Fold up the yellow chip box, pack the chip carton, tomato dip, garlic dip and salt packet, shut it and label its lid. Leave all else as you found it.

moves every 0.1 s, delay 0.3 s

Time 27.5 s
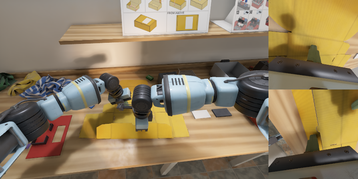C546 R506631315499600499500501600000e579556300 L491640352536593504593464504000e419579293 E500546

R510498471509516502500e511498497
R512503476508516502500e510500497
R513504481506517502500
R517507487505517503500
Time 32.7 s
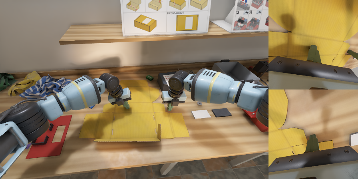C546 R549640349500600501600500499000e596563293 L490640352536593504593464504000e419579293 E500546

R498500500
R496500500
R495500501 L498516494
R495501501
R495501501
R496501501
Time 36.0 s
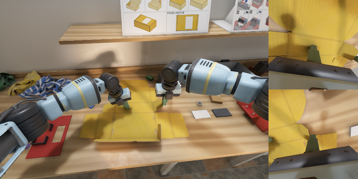C546 R539628348501600500600499499000e592557295 L490640351536593504593464504000e419579293 E500546

R482498502
R481499501
R481502501
R481504501
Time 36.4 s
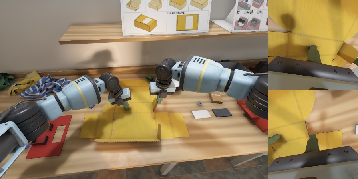C546 R532625348500600500600500499000e587556297 L491640351536593504593464504000e419579293 E500546

R481508501
R482510501
R484513501
R486514501
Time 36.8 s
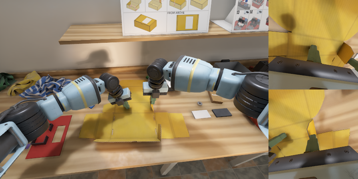C546 R524625348500600500600500499000e581557299 L490640351536593504593464504000e419579293 E500546

R488516500
R490518500
R493518501
R495515501
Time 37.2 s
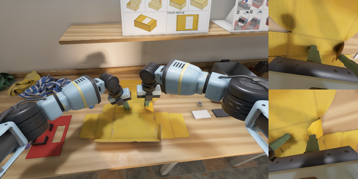C546 R516631348500600500600500499000e574560300 L490640351536593504593464504000e419579293 E500546

R498509501
hold
R500502501
hold
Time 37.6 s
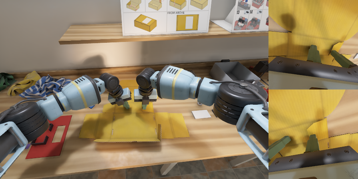C546 R513637348500600500600500499000e569564299 L490640351536593504593464504000e419579293 E500546

R501500499 L497513494
R507487493e516488501 L493499488498502504500
R513475484 L487482481498504507500
R509476473501500503500 L483469474500503509500
R500487466502500506500 L481465468502502510500
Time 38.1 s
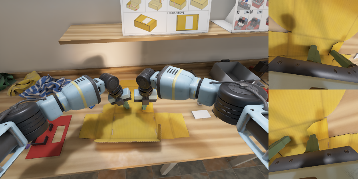C546 R513637347500600500600500499000e569564299 L490640350535594503593465503000e419579292 E500546

R489499472504501511500 L478474460504501511500
R480506482505501515500 L475478457505499512500e469483492
R476509486505501517500 L474481455505499512500e473483493
R476510487505501517500 L475481454505499512500
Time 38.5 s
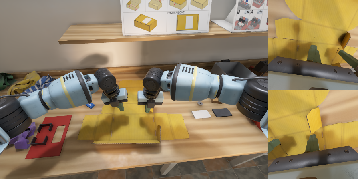C546 R515628336494600503600506499000e583559298 L483627338522597504598478499000e409573292 E500546

R479517488505501514500e509518491 L477486451506499510500
R483521492504501511500e503517493 L479491450508500507500
R490516496 L481497450508500503500
R497507498500500502500 L483503451508499501500
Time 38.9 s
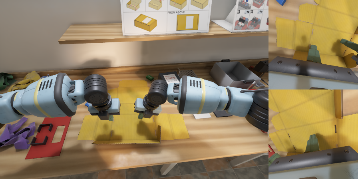C546 R506632330470595512595530499000e591565294 L472619318505599513600495499000e397567288 E500546

L487516460507500500500
L491533472505500500500
L495545489e497521487
L498548502e501519491
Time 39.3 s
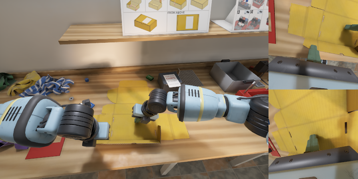C546 R502637328463592514593537500000e592570292 L464619297501596526600499500000e388567282 E500546

L500532504e502512495
hold
L500500500
hold
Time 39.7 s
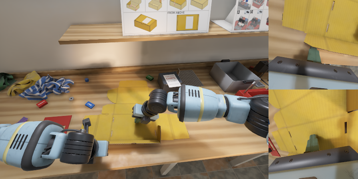C546 R502637328463592514593537500000e592570292 L462637293500596529600500500000e385576276 E500546

L500501500
hold
R500501500
hold
R500501500 L500501500
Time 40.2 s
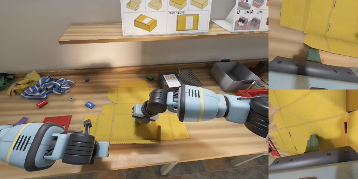C546 R502638328463592514593537500000e592570292 L462638293501596529600499500000e385577276 E500546

hold
R500501500
hold
R500502500
R500505500
R500507500
R500507500
R500509500
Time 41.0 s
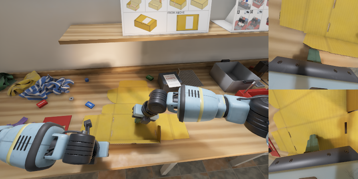C546 R502638328463592514593537500000e592570292 L462638293501596529600499500000e385577276 E500546

R500511500
R500511500
hold
R500511500
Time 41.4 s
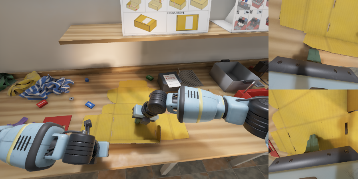C546 R502639329463592515593538500000e591571292 L462638293501596529600499500000e385577276 E500546

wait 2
R500512500 L496498516
R500513500 L493497530
R500514500 L494498536500500495500
L498500536499500489500
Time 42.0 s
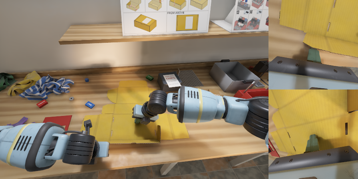C546 R502639329462592514592538500000e591572292 L462638294501596529600499499000e385577276 E500546

L505500534496501486500
L514500530492501487500e501493505
L521500524487502492500
L527500517485503497500
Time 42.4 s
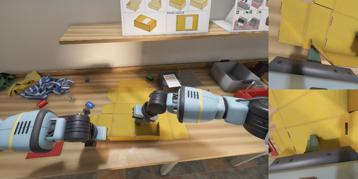C546 R502639329462591515592538500000e591572292 L461638309511596528599489500000e382574275 E500546

L531500507486503499500
L532500497489502499500
L530500488494501500500
L525501482
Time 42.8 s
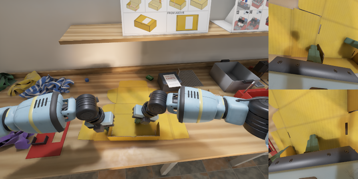C546 R502639329462591514592538500000e591572292 L471638317521597508598479500000e388572281 E500546

L514501488
hold
L500500501
hold
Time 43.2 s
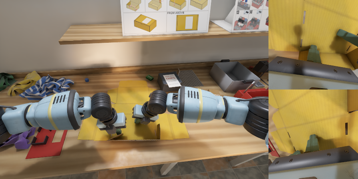C546 R502639329462591514592538500000e591572292 L483638311521598500598479500000e398575287 E500546

hold
L485501514e490493497
L470501524501500499500e481490493
L465500518505499500500
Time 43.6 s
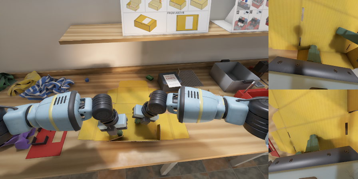C546 R502639329462591514592538500000e591572292 L483637311521598500598479500000e399575287 E500546

L467500510509498501500
L469499520506499504500
L470498535499500507500
L471497544496500509500
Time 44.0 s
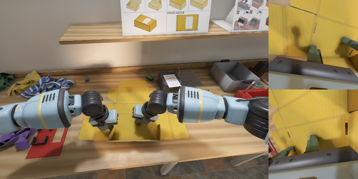C546 R502639329462591514592538500000e592572292 L471637317521598506598479499000e392572284 E500546

L472498544495500510500
L473498543495500509500e519489517
L476501540496501508500e521491516
L485508533497501505500
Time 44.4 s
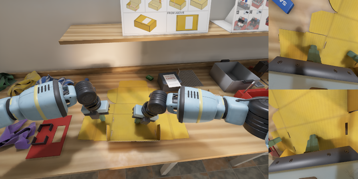C546 R502639329462591514592538500000e591572292 L458636332510599506599490500000e390569284 E500546

L494515523499500502500
L499514512
L500509505
L500506502
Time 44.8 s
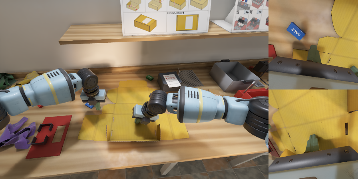C546 R502639329462591514592538500000e591572292 L450637347501600500600499499000e399566290 E500546

L500505501
L500504501
hold
hold
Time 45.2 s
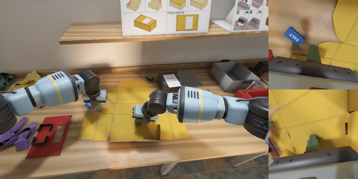C546 R502639329462591514592538500000e591572292 L450641349501600500600499500000e402568291 E500546

L500502501
L501501501
L503500501
L506500501
L507500501
L507501502
L507501502
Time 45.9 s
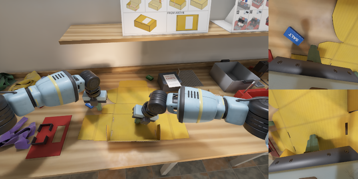C546 R502639329462591514592538500000e591572292 L450641349500600500600500500000e402568291 E500546

L506501501
L504501501
hold
hold
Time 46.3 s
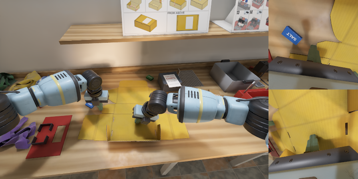C546 R502639329462592514593538500000e592572292 L452641349499600500600501500000e404568292 E500546

hold
L504497501
L504494501
L505491501
L507488501
L508487501
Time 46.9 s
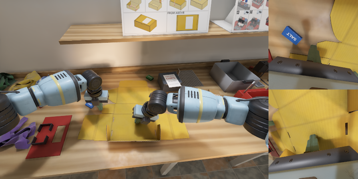C546 R502639329462592514592538500000e592572292 L452640349499600500600501500000e404568292 E500546

L510487501
L512488501
L513489501
L514490501
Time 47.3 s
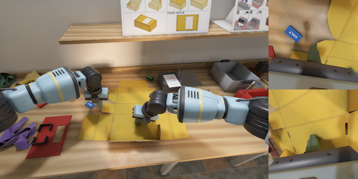C546 R502639329462592514592538500000e592572292 L453635349499600500600501500000e403566292 E500546

L515492501
L517493501
L519494501
L519497501
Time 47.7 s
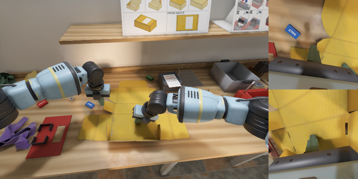C546 R502639329462592515592538500000e592572292 L456629349500600500600500500000e405564294 E500546

L519499501
L518502501e513498505
L518504501
L518506501
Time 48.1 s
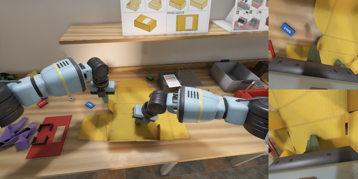C546 R502639329462591515592538500000e591572292 L463625349500600501600500500000e408562296 E500546

L519509501
L518511501
L517513500
L515516500
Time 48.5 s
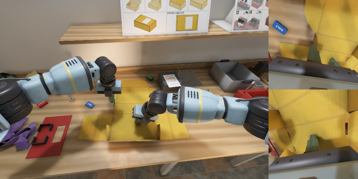C546 R502639329462591515592538500000e591572292 L471624349501600501600499500000e414562298 E500546

L513518500
L510520500
L507521500
L505519501
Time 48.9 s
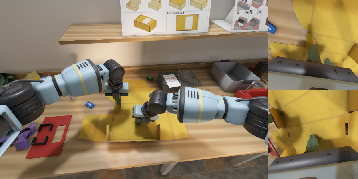C546 R502639329462591514592538500000e591572292 L480628349501600501600499500000e421564299 E500546

L504516502
L502511501
hold
hold
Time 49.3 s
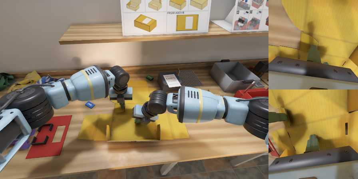C546 R502639329462591514592538500000e591572292 L483636349501600500600499500000e427568298 E500546

L492488510
L484476521e498483505
L485478532e511482506
L490490536
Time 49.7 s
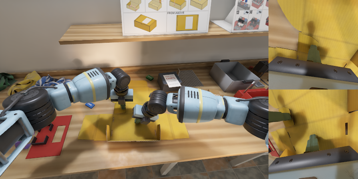C546 R502639329462591514592538500000e591572292 L484638349501600501600499500000e428570298 E500546

L484505529
L475516518
L476521504
L485518495
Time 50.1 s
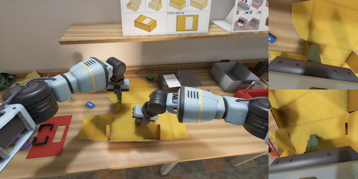C546 R502640329462591515592538500000e591572292 L478630361501600500600499500000e433564300 E500546

L493507492
L498494494
L500488494
L500488492
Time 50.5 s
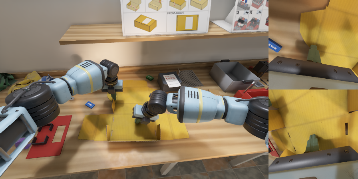C546 R502640329462591514592538500000e592572292 L470637363501600500600499500000e430567299 E500546

L500487491500500500500
L500486489501500500500
L500487485503500500500e478491498
L500489483505500500500
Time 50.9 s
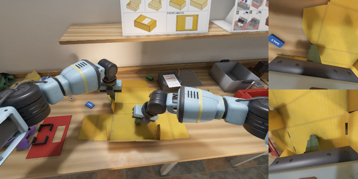C546 R502640329462591514592538500000e591572292 L469633360500600501600500500000e423566299 E500546

L500492481507500500500
L501494480509500500500
L500497479510501500500
L500500478511501500500
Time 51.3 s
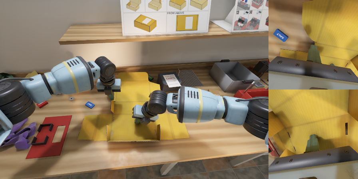C546 R502640329462591514592538500000e591572292 L469625355500600508600500500000e414562297 E500546

L500502478511500500500
L500504478510500500500
L500507479509500500500
L500509480508500500500
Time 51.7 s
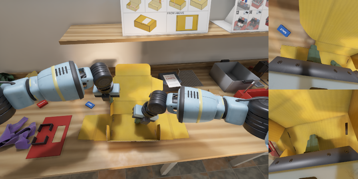C546 R502640329462591514592538500000e591572292 L469621347501596526600499499000e403561294 E500546

L500508487504500500500e495503497
hold
hold
hold
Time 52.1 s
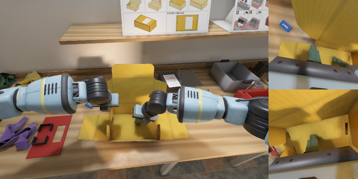C546 R502640329462591515592538500000e591572292 L469621338501591542600499500000e396563290 E500546

L500507499
L500510495
L499512493
L499512493
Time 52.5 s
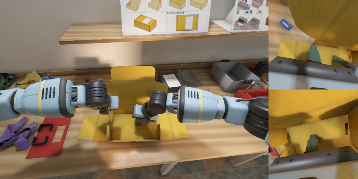C546 R502639329462591515592538500000e591572292 L469621337501590543600499500000e396562290 E500546

R500515500 L499511495
L499510498
hold
L499508503
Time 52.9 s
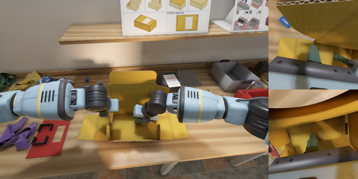C546 R502639329462591515592538500000e591572292 L470622334501590543600499499000e395563290 E500546

hold
hold
L499509503
L499510503
L499511503
L499512503
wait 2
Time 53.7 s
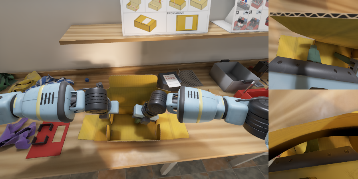C546 R502639329462591515592538500000e591572292 L470623333501590543600499499000e395564290 E500546

L499512503499500501500
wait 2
R504490497502494494540
R508477492505488490540
R509468492507486490540
R510468492505485490540 L498511503
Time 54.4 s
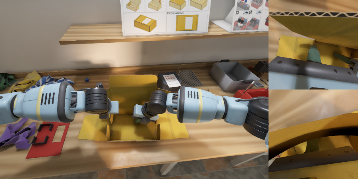C546 R502639329462591515592538500000e591572292 L470623333501590543600499499000e395564290 E500546

R510473494503484491540e503474505
R510482494502483493526e503478503
R510488494501482494500 L499512503
R510491495500482494500
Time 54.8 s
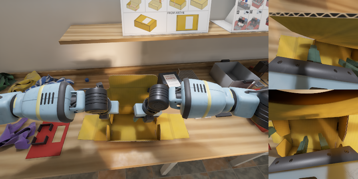C546 R506627325473595516595523521044e593562294 L470623332501590543600499499000e395564289 E500546

R510494495499482494500
R511495495499482494500
R511496495499482495500
R510496496499482495500
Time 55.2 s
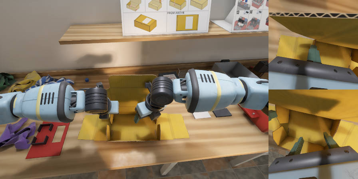C546 R510620321479597512588513547070e595555295 L470623332501590543600499499000e395564289 E500546

R510496496499482495500
R511497496499482495500
R511497496500482495500
R511496496500482495500
